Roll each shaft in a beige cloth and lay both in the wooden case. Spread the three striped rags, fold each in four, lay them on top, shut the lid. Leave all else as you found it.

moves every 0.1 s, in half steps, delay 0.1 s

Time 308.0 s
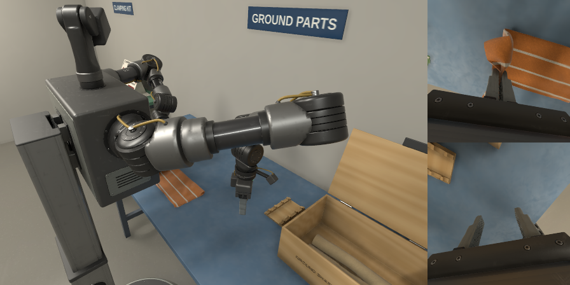C529 R525653416500600500478500403060e554553372 L437672524490599513561516422004e427572564

L540494448510500510500
L540502448510500510500
L540508448511500508500e585494414
L537514450509500508500e577492408
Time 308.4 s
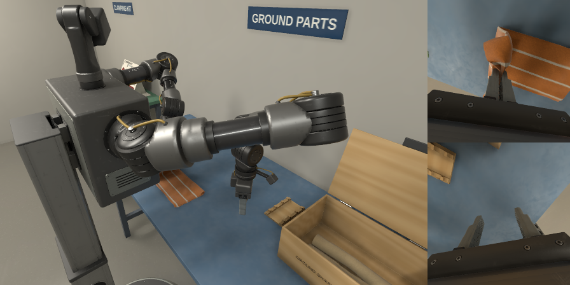C529 R525653415500600500478500403060e554553372 L445670514484597520560525424004e448569548

L539518450509500508500
L539520450509500508500
L535522453509500506500
L532524459508502503500
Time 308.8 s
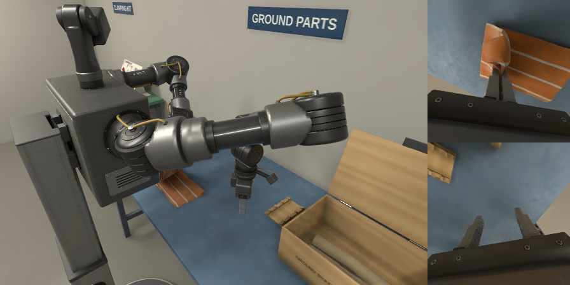C529 R525653416500600500478500403060e554553372 L452674504479594526558534426004e461570531

L527526464506502503500
L524528470506500503500
L521530471
L521532471504500503500
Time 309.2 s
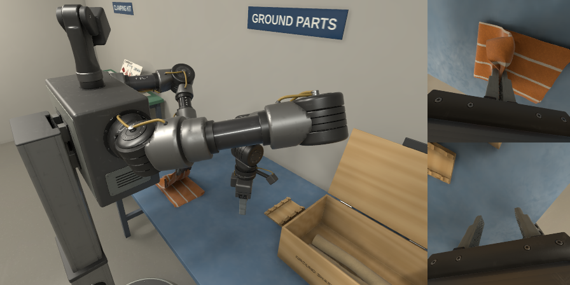C529 R525653416500600500478500403060e554553372 L458679496477592530557538427004e467575520

L521532471504500503500
L521532473504500503500
L519530475504500503500
L518528477
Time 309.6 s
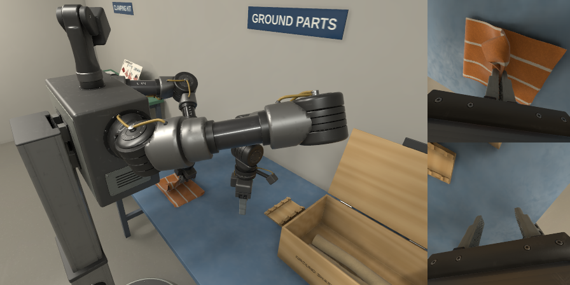C529 R525653416500600500478500403060e554553372 L462685491475591532556541428004e470582512

L516528478
L515526482
L513526484
L511524486
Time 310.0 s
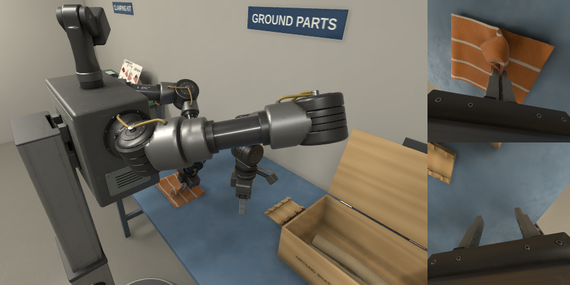C529 R525653416500600500478500403060e554553372 L466691486474591533556542429004e472587505

L506516491
hold
hold
hold
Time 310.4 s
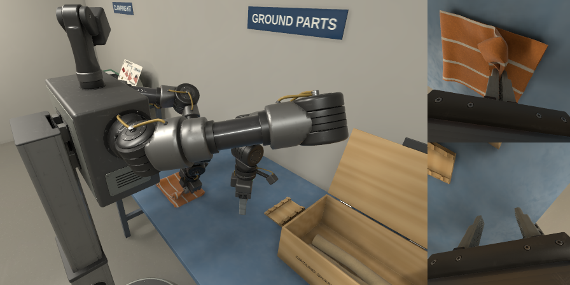C529 R525653416500600500478500403060e554553372 L467694484474591533556542429004e472590503

hold
L500498498495500495510
L503498496488500490519
L505496495482500487500
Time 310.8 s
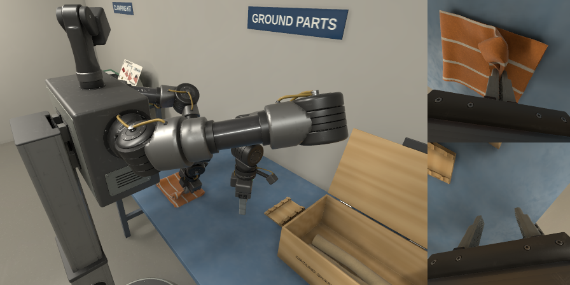C529 R525653416500600500478500403060e554553372 L467694484475591532556541428004e472589504

L505496495480500486523
L505494493478500484500
L505494493478500484500
L503494494486500487500
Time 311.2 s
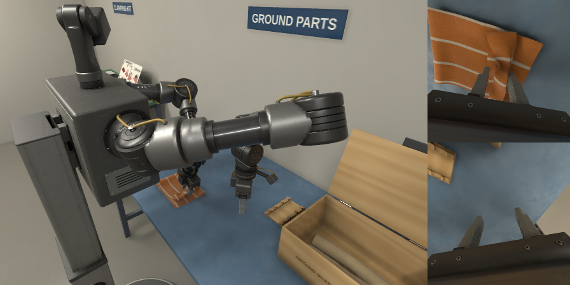C529 R525653416500600500478500403060e554553372 L468693483484597520560526424034e469587514

L500496498493500495500
L500486498493500495500
L501472496489500492500
L500460498486500489500
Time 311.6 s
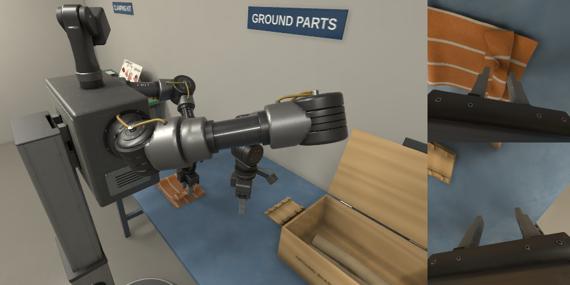C529 R525653416500600500478500403060e554553372 L469692482490599513561516422034e466586520

L498456498484498489503
L497462504486490489500
L493474507489482492507
L492486511495472495500
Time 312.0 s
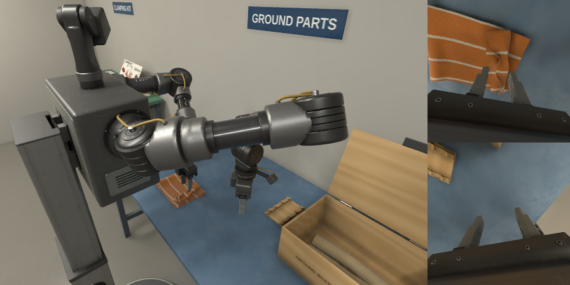C529 R525653416500600500478500403060e554553372 L469684482498600503563503423037e462580530

L490494512498466498504
L489498514500462500500
L487500514500460500504
L487500514500462500500
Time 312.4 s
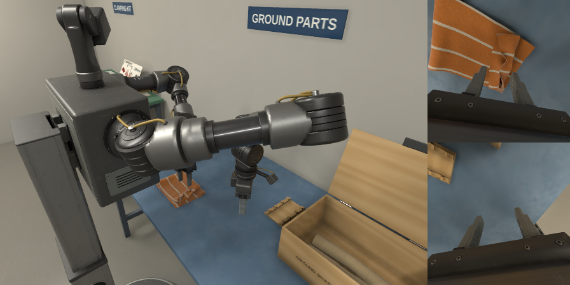C529 R525653416500600500478500403060e554553372 L467682484500600500579500438045e459580535

L487500516500462500505
L487500516500462500500
L487500516500462500504
L487500514500462500500
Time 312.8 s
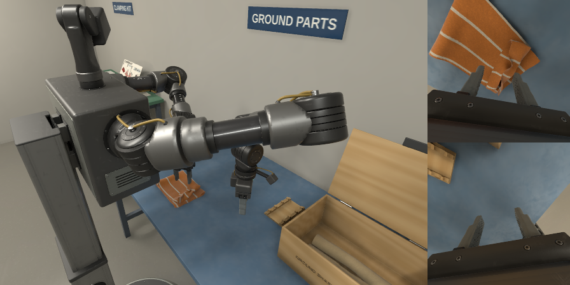C529 R525653416500600500478500403060e554553372 L464682487500600500592500461054e456581539

L487500516500460500504
L487500516500460500500
L487500516500462500504
L487500514500462500500e490498510
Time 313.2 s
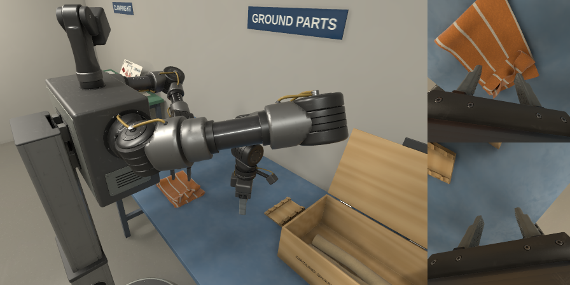C529 R525653416500600500478500403060e554553372 L462682491500600500599500488062e453582543

L487500514500462502505
L489500514500462500500
L489500516500462500504
L487500516500462500500
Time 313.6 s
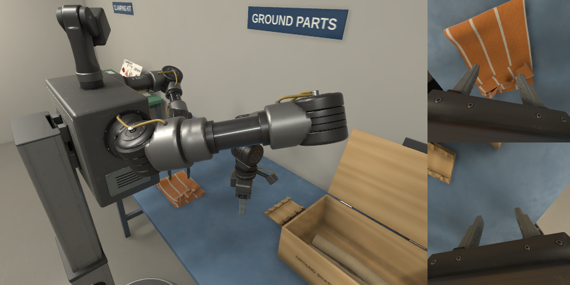C529 R525653416500600500478500403060e554553372 L460682493500600500599500514071e450582545

L487500516500462500504
L487500514500462500500
L487500514500462500505
L487500514500462500500
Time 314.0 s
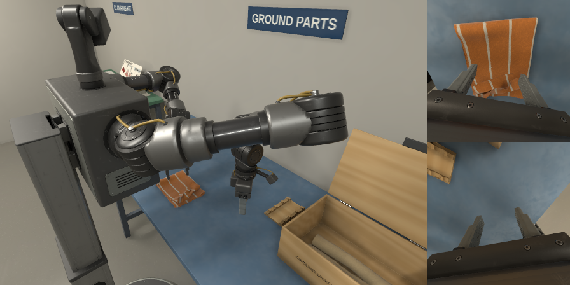C529 R525653416500600500478500403060e554553372 L457682497500600500592500540079e447583549

L487500514500464500500
L492500511500476500500
hold
hold
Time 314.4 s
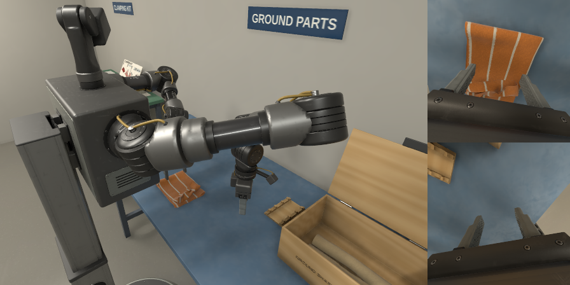C529 R525653416500600500478500403060e554553372 L455682499500600500580500560084e444584552

hold
L505510495500500500496
L508522489500500500492e512512488
L511532486
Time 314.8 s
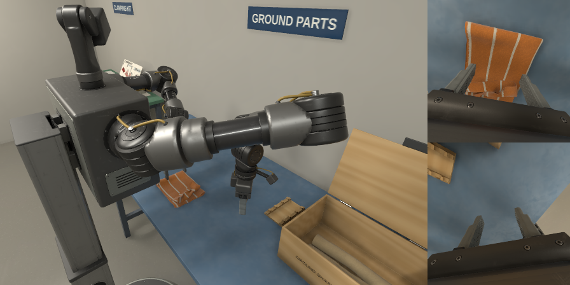C529 R525653416500600500478500403060e554553372 L455682499500600500580500561084e444584552

L513534484500500500496
L513536482
L511534486
L508530489
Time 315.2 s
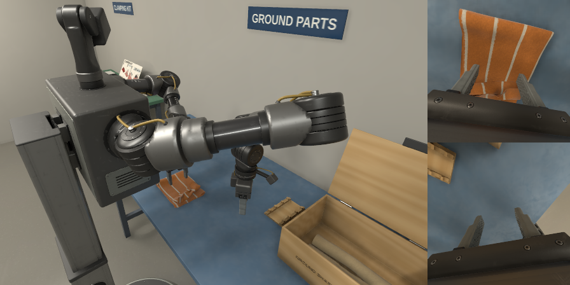C529 R525653416500600500478500403060e554553372 L458689496500600500580500561072e447589548

L506526491
L505524493
L505522493
L508514489
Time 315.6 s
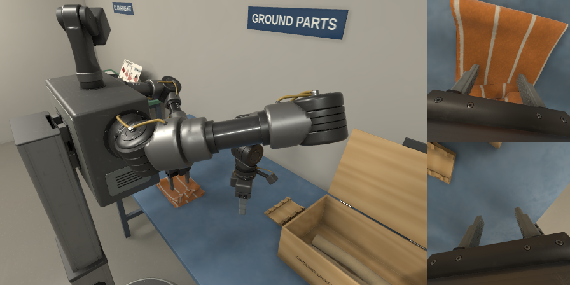C529 R525653416500600500478500403060e554553372 L459695494500600500580500561072e447594546

L513506482
L516500478
L516500478
L516500478
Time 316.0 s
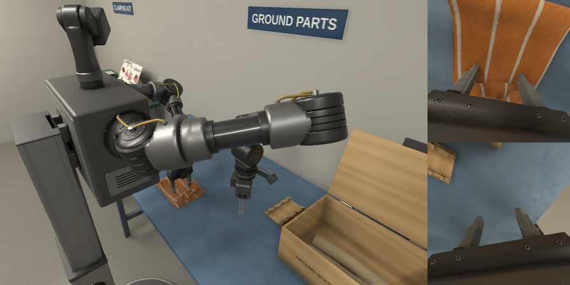C529 R525653416500600500478500403060e554553372 L461697491500600500580500560072e450596543

L516500478
L516500478
L516500478
L516498478
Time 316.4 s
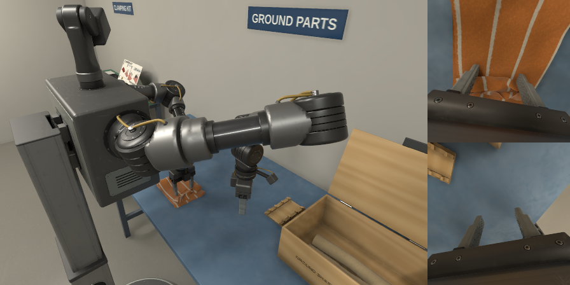C529 R525653416500600500478500403060e554553372 L465697487500600500580500561072e453597539

L514498478
L516500478e519496475
L516500478
L516500478
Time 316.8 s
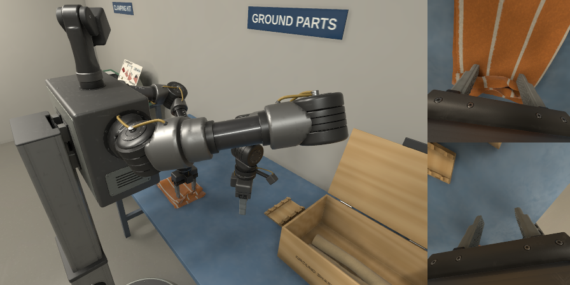C529 R525653416500600500478500403060e554553372 L468697483500600500580500561072e456597534

L516500478
L516500478
L516500478
L516500478
